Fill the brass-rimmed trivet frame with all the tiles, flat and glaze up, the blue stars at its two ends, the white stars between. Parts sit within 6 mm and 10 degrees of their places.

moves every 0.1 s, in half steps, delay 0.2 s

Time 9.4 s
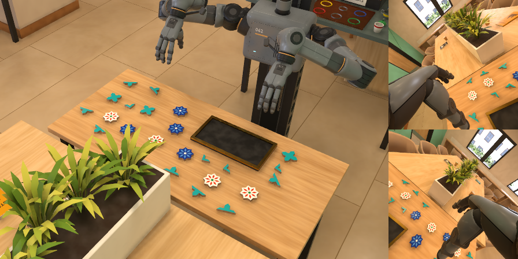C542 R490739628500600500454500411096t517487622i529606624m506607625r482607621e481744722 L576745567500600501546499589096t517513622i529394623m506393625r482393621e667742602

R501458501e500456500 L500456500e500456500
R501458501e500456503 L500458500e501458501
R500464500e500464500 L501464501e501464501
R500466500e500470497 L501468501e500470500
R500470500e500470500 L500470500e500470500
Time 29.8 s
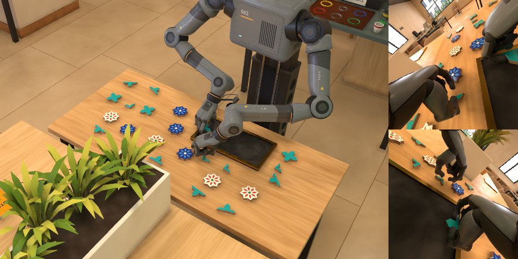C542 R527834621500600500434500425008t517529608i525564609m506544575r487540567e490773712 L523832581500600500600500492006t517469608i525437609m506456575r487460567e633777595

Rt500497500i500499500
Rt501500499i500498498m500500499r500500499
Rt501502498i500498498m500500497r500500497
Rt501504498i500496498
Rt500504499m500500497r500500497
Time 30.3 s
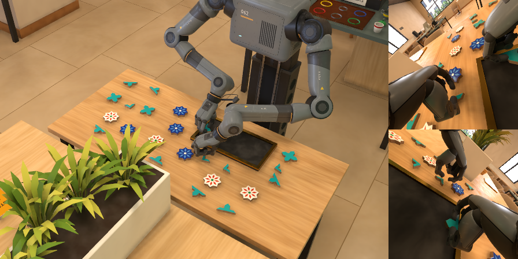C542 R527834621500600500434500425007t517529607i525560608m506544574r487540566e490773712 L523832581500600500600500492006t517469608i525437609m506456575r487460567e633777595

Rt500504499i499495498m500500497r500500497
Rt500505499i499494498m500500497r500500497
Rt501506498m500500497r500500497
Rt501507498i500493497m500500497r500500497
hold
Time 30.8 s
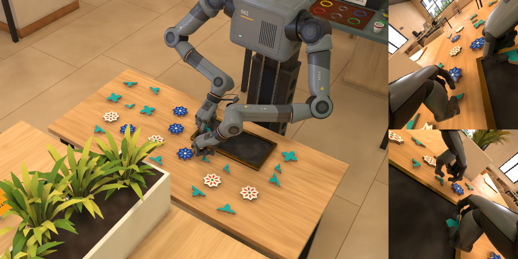C542 R527834621500600500434500425006t517529608i525560609m506544569r487541561e490773712 L523832581500600500600500492006t517469608i525437609m506456575r487460567e633777595

Rt501508497i500492496m500500497r500501498
hold
hold
R501500506m500501498r500501499
R503500510500502500500
R502500511500504500500
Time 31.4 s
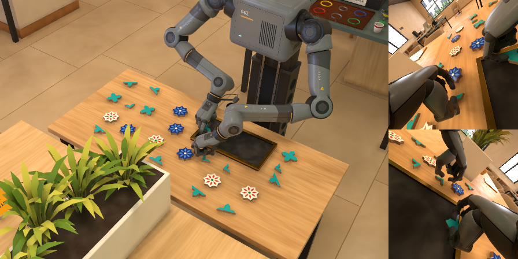C542 R527834621500600500434500425006t517529608i525560609m506544565r487542558e490773712 L523832581500600500600500492006t517469608i525437609m506456575r487460567e633777595

R500500510500504500500
R500502507
R498502503
hold
hold
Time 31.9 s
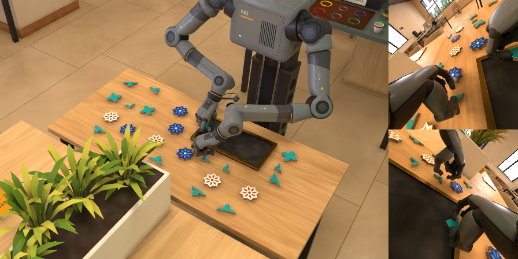C542 R527834623500600500432500427007t517529608i525560609m506545564r487542557e490773714 L523832581500600500600500492006t517469608i525437609m506456575r487460567e633777595

Rt501506498i500494497 L503482492t500503499i500498500
R499500502t500502499i500498499 L508466479t500505499i501495500
R499498502t500499500i500501500 L512466459t500505500
Rt500498500 L518476444
R500492500t500497500i500503500 L521486432
R500484497t500500501i500501500m500500501 L524496429
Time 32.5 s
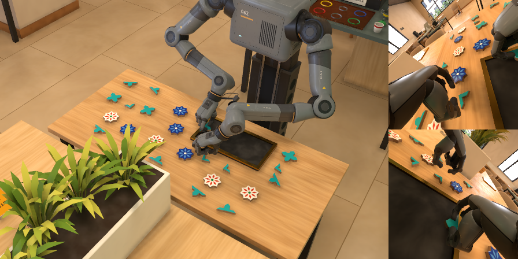C542 R527833624500600500432500427007t517529608i525560609m506545564r487542557e490773714 L524827576500600500600500492012t517473607i526433609m506456575r487460567e635775592

R490474490t500502500i500501500m500499504r500499503 L525500427
R475468480t500504500m500499507r500499505 L526498425
R452470464m500499507r500499505e477480481 L523498426
R431476446500502500500m500500506r500499506e472476473 L523500426
R419486435m500500504r500499505e475478470 L523500426
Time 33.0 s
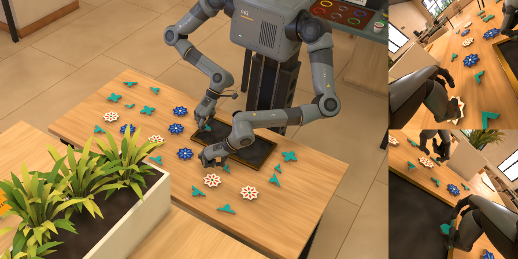C542 R524828622500600500432500427007t517529608i525562609m506544567r487541560e488772714 L531825556500600500600500492014t517474608i526432609m506456575r487460567e636768586

R413494433500502500500m500500503e477480467 L524500429
R411496432498502499500e481480465 L525500427
R411496432498502499500e485482462 L525500427
R413498433e487482459 L524510429
R413502433500502500500e491484454 L523522430
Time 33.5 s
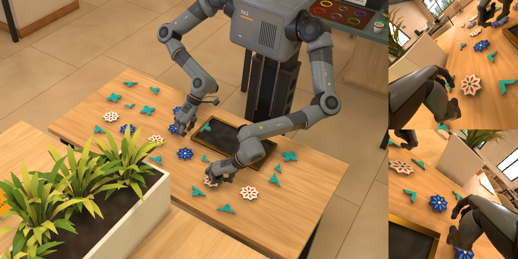C542 R502825604501600500431501428005t517531608i525562609m506543574r487540566e482766705 L537825536500600501600500492014t517474608i526432609m506456575r487460567e633763581

R411512432e497488449 L520526438
R414522434498502499500e503494448 L516524450
R427528444e509498450 L510518468
R442528457e510500455 L507512483
R462524473e509500467 L503506495
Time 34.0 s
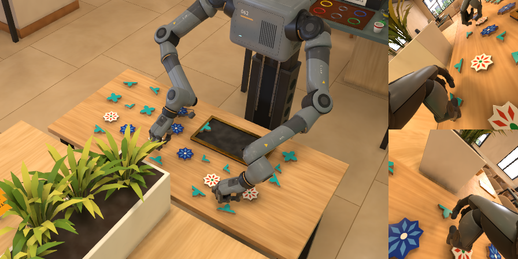C542 R478828585501600501430502429005t517531608i525562609m506543575r487540566e480762692 L543830519499600501600501492014t517474608i526432609m506456575r487460567e623759577

R482518487499502502500
R493510495
R498504499
hold
hold
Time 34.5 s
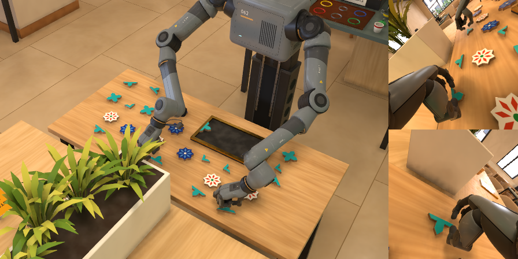C542 R469833578501600500429501430005t517531608i525562609m506543575r487540566e482762684 L544832516499600500600501492014t517474608i526432609m506456575r487460567e621758577

L500500500
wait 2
R504500498 L497512498
R505502496499498502500 L495524497498500499500
R503508495 L494524498
R502512497 L497516498
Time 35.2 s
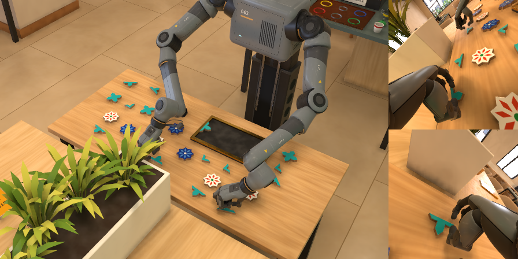C542 R469833578501600500429501429005t517531608i525562609m506543575r487540566e482762684 L544834516500600500600500492014t517474608i526432609m506456575r487460567e619758577

R503512500 L498510499
R502510501 L500508500
R500506500 L500506500
L500504500
R500502500
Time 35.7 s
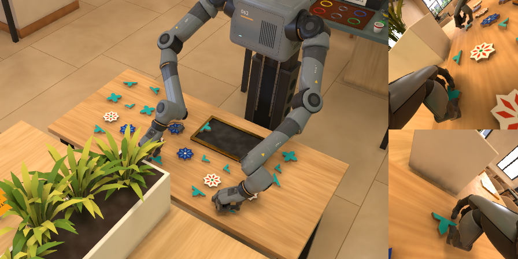C542 R470836577500600500430500429005t517531608i525562609m506543575r487540566e484763683 L543838516500600500600500492014t517474608i526432609m506456575r487460567e615758578

hold
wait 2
Rt500504500i500495500 Lt500495500i500505500
hold
Rt500504500i500495500
Rt500503500i500495500 Li500505500
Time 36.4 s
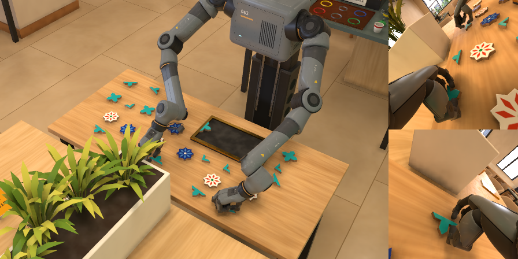C542 R470837577500600500430500429004t517531608i525561609m506543575r487540566e484764683 L543838516500600500600500492013t517474608i526433609m506456575r487460567e614758578

Rt500503500i500495500 Lt500502500i500501500
Rt500499500i500499500 Lt500500498i500503498m500500498r500500498
Rt501501498i500498498 Li500502498m500500497r500500497
Rt501503498i500497497m500500498r500500498 Lt501497499i500503499m500500497
R500500500t501505498i500496498m500500497r500500497 Lt501497500m500500497r500500497
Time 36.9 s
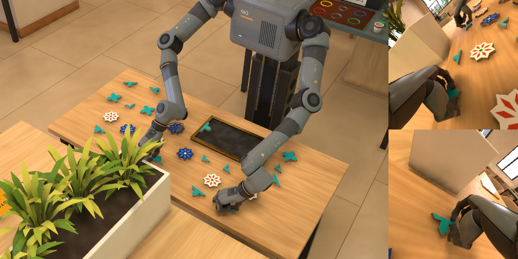C542 R470837577500600500430500429000t517535608i525555610m506543575r487540566e484763683 L543838516500600500600500492008t517471608i525438609m506456574r487460566e614758578

R500498500m500500497 L500498500m500500497
R500494500i499495498m500500497r500500497 L500496500i500503499m500500497r500499498
R500490500t500505498i499494497m500500497r500500497 L500492500t500496499
R505478503t501506497i500493496m500500497 L505476506500496500500t500495498i500504498r500499498
R514458508t501507497m500500497r500500497 L513452519500490500500i499505498m500500498
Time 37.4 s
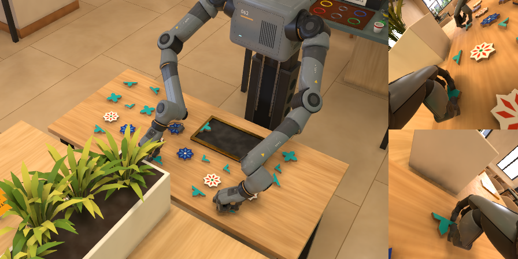C542 R470836577500600500430500429000t517535608i525555609m506544571r487540563e484763683 L543838516500600500600500492007t518471607i525439608m506456569r487460562e615758578

R531452515 L524446542500480500500t501494498r500499498
R550462523t501508497i499492496m500500497r500501497 L537458563502470501500t501493498i499506498m500500497r500499498
R559472527e492500521 L543470574502464501500t501493497i499507497r500499498
R567484530502498501500 L550482589502456501500
R578496536t501508496m500501498r500501499 L556496604502450501500t501492497m500499498r500500498
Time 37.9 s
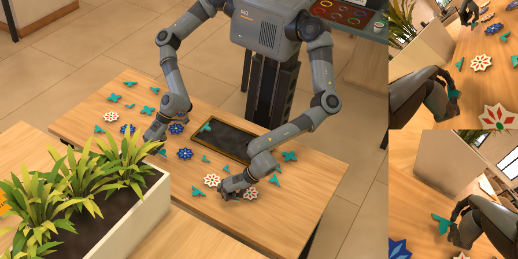C542 R476827580500600500430500429000t517535608i525555609m506544567r487541559e481762687 L548828524501600500600499507006t517470608i525439609m506456567r487458559e637762581

R584500540 L559500610502446501500
R586498541500498500500 L561500612500446500500
R585500539e513516516 L562502610500444500500
R584502537e515516510 L561504607500444500500e543544641
R584508537501498498500e520522509 L561510607500444500500e530536648
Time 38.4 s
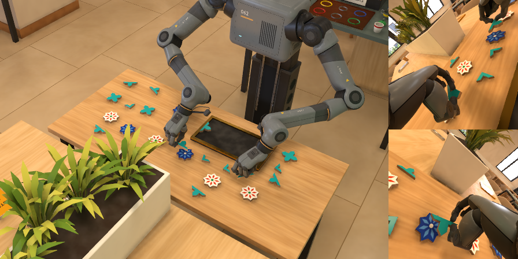C542 R497825590500600500431500428000t517535608i525555610m506545564r487542557e483766694 L563825551500600500586500551007t517470608i525439609m506455564r486458557e664770602

R583512539e523526509 L562518606500444500500
R573514535e523522506 L555522593501452498500
R559514527 L544522576501462498500
R537512517502498501500 L527520551501474498500
R521510508 L515516528501486498500
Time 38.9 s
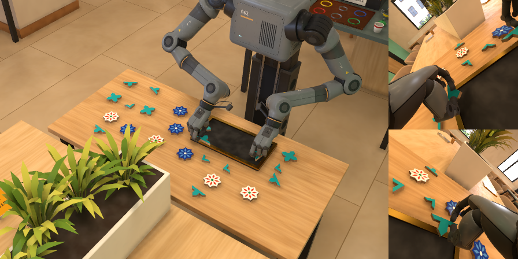C542 R520827601500600500431500427000t517535608i525555610m506545564r487542557e489772697 L580827579499600500550500587007t517470608i525439609m506455564r486458557e673777640

R508508503 L506510512501494498500
hold
hold
hold
hold
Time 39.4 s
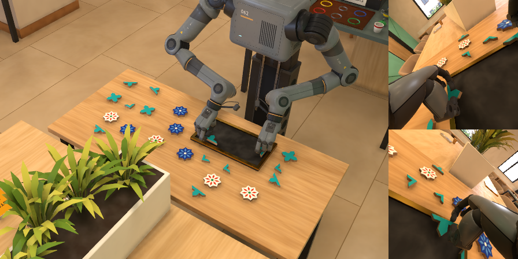C542 R525829603500600500432500427000t517535608i525555610m506545564r487542557e491774697 L584830587500600500538500592007t517470608i525439609m506455564r486458557e672776652

R499502502497502493500 L501506498501500496500
R499504502494502488500 L503512500503498492500
R499508502494502491500 L500514500502498494500
R499512502 L500514500
R499512502500500497500 L503512500
R502512501 L504510498
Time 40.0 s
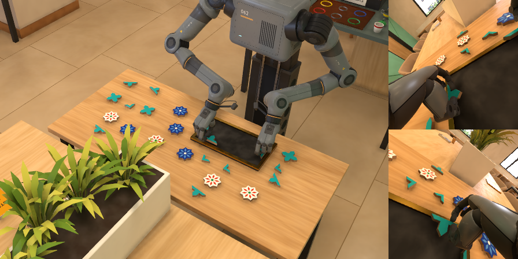C542 R525830604506600497431502428000t517535608i525555610m506545564r487542557e491774700 L584833587504600501537497593007t517470608i525439609m506455564r486458557e671777651

R501512498 L504508498
R500510497 L501506498
R497506498
R498504496 L503504500
R500502497
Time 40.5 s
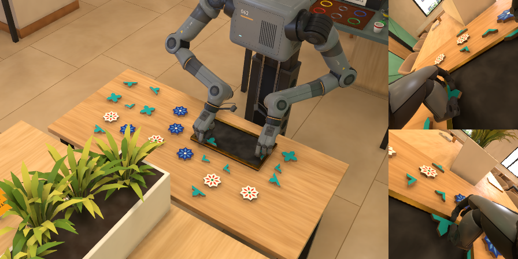C542 R525833604507600497431503428000t517535608i525555610m506545564r487542557e491775700 L585835587504600501537497593007t517470608i525439609m506455564r486458557e671777651

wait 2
Rt501504498i500496497 Lt501496499i500504498
R500500500t500500501i500499500 L501502498t501500500i500501500
Rt500499500i500501500 Lt500501500i500499500
R500498500t500498500i500502500 L500500500t500502500i500498500
R500492500t500497500i500503500 L500492500t499503500i500497500
R499484502t500498500i500503500m500499503r500499502 L499484502t500499500i500499500m500500501
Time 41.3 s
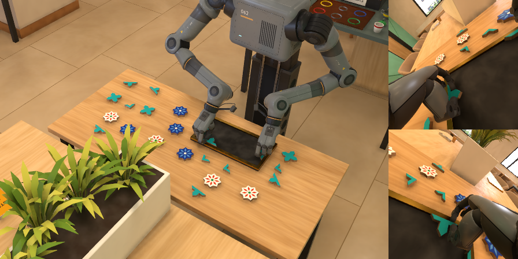C542 R525833603507600497431503428000t517534608i525555610m506545564r487542557e491775700 L585835587504600501537497593008t517471608i525439609m506455564r486458557e671777651

R490474510499504502500t500494500i501508500m500500506r500499505e488490506 L493472500500504500500m500501505r500501505
R477468525499508502500t500491500i501510499m500499507r500498506 L484462498500510500500i500501500m500502507r500502506
R454470551502514501500t501494500m500500506r500499506 L470464498500518500500m500501508r500502507
R434478573502520501500t500497499m500500505r500500505 L455472498500526500500t500499500m500500506r500501505
R421488587502524501500t500500499e473462584 L446482496500530500500r500500504
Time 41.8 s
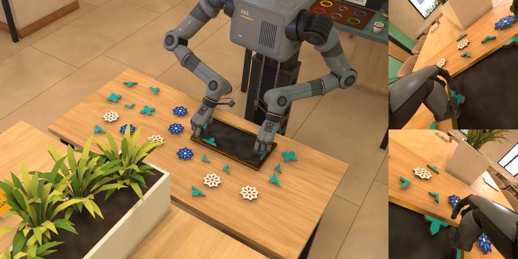C542 R521827607506600496428502431011t517526608i526565609m506544570r487540562e489773702 L582828586504600501542497591007t517470608i525437609m506457569r487459562e671777649

R416496590502526501500m500500502e473452586 L445494495500532500500m500500502
R415500592500526503500m500500501e480446587 L445500495499532502500m500500501
R415500592500526503500e487442584 L445500495500532503500
R418500591502526501500e490434576 L445498495500534503500
R417500593503526502500e490426569 L443498494500534503500
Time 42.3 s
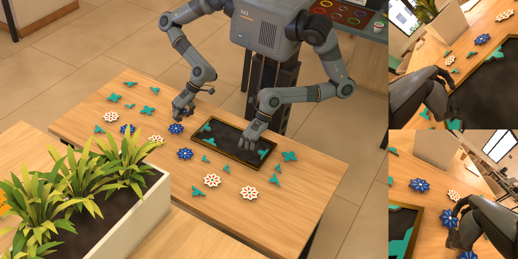C542 R499825631504600496414501449013t517525607i526567609m506544574r487541566e483762726 L567825585504600500567498575006t517470608i525438609m506456574r487460566e667781636

R415498592503526502500e493422561 L443500494502532501500
R415500592502526501500e496416554 L446500493500532500500
R416500590502526501500e496412541 L446498493499532502500
R416500590503526502500e496414529 L445498495500532503500
R415498592503526502500e499416519 L445498495502532501500
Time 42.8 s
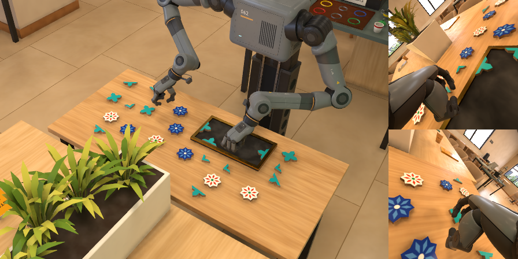C542 R476825657503600497404502472013t517525607i526567609m506544575r487541566e480741744 L552825583503600499587498550006t517470608i525438609m506456574r487460566e659782620

R415498592500526503500e499412512 L443500494502532501500
R416498590500526503500 L444500492500532503500
R416500590502526501500 L446502493500534503500
R414510591503526500500 L445510495502534501500
R418520589503526500500 L446522493502532501500
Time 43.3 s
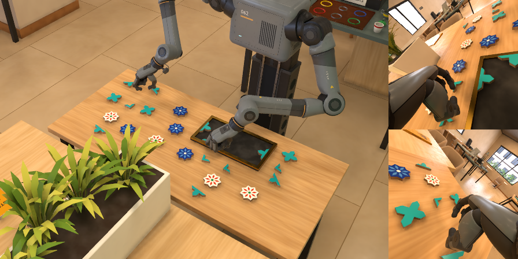C542 R452825682501600498400500497013t517525607i526567609m506544575r487541566e480717749 L536825582501600499598499521006t517470608i525438609m506456574r487460566e648780605

R428524577502522501500 L452528495502526501500
R443524563502518501500 L461526497499520502500
R464520541502512501500 L475520497499514502500
R482514522502506501500 L488516499502508501500
R494506508
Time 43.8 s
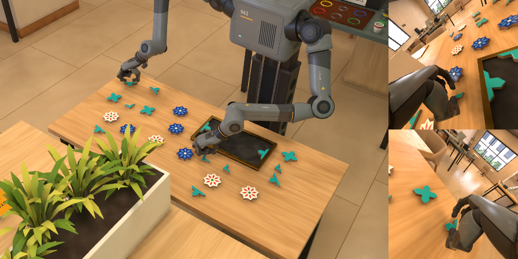C542 R433831703501600499402501518013t517525607i526567609m506544575r487541566e480711749 L523831581500600499600500495006t517470608i525438609m506456574r487460566e635777595

hold
L501500498
hold
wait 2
R506508502 L500506500
R509518501500502500500 L502514501
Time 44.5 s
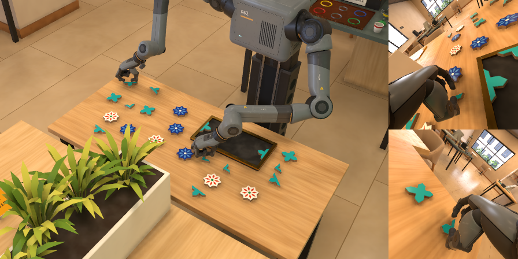C542 R432832705500600500402500519013t517525607i526567609m506544575r487541566e481713750 L522833581500600500600500493006t517470608i525438609m506456574r487460566e633776594

R508520503 L502516501
R503516502 L500514500
R502512501 L500512500
R501510498 L500510500
L500506500
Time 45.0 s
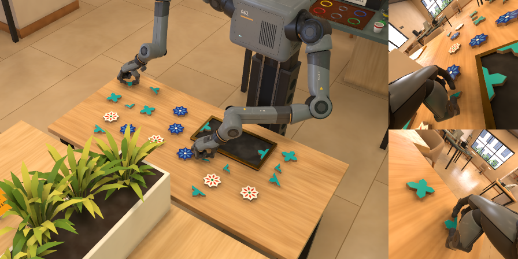C542 R433836705500600500402500520013t517525607i526567609m506544575r487541566e481717751 L522836581500600500600500493006t517470608i525438609m506456574r487460566e632777595

R500502500 L502504501
hold
hold
R500500500
hold
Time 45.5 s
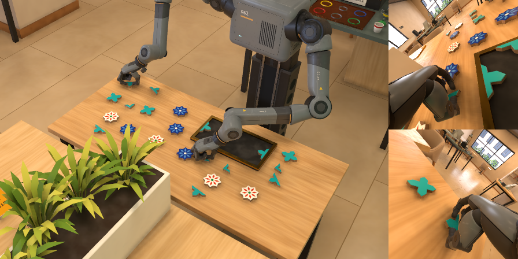C542 R433838705500600500402500520013t517525607i526567609m506544575r487541566e481719751 L522838581500600500600500493006t517470608i525438609m506456574r487460566e632777595

Rt500503500i500497500 Lt500498500i500503500
Rt500505500i499495500 Lt500496500i499505500
Lt500496500i499505500
Ri499495500 Lt500496500i499505500
Ri499495500 Lt500497500i499505500
Rt501499499i500498499 Lt500497500i500503500
Rt501501499i500498498m500500498r500500498 Lt501500498i500502498
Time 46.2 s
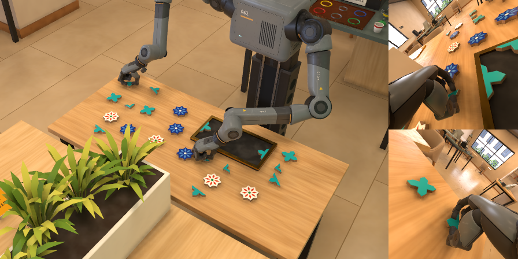C542 R433838705500600500402500520007t517529608i525562609m506544575r487541566e481719751 L522838581500600500600500493000t517466608i525443609m506456574r487460566e632777595

Rm500500497r500500497 Lt501498497i500503497m500500498r500500498
Rt501504499i500496499 Lm500500497r500500497
Rt500504499m500500497r500500497 L500500500t500495499i499505499m500500497
R500498500m500500497 L500498500i500505498m500500497r500500497
R500494500m500500497r500501498 L500494500t501494498m500500497r500500497
